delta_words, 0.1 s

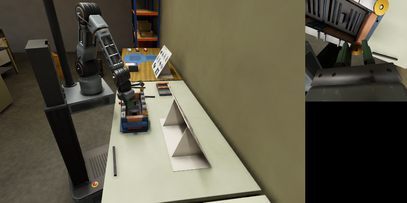R -128 491 798, 13 98 13, 65 1 -76, 29. Base. Camera 682, 1 51 86, 100 -2 0

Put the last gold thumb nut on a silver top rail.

R left 23 down 9 near 14 ccw 7 tipright 1 close 29 B500500500
